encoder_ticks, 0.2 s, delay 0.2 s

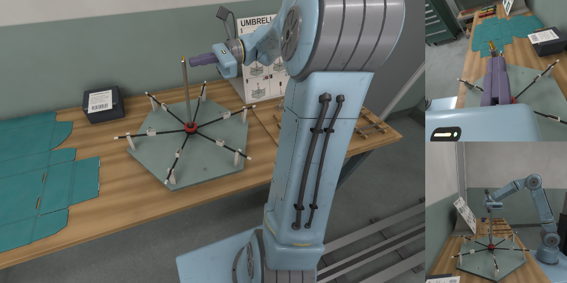R joints 20 17 1 106 32 126 11, 491 43 1016, 5 100 -8, 100 -5 0, 0. Torso joints 282. Base. Camera 14 159 1268, 63 -22 -75, -33 -95 0
2276,2237,2056,3250,2415,3484,2174,0,282,0,0,2048

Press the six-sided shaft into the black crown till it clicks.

2248,2215,2064,3248,2475,3494,2210,0,282,0,0,2048
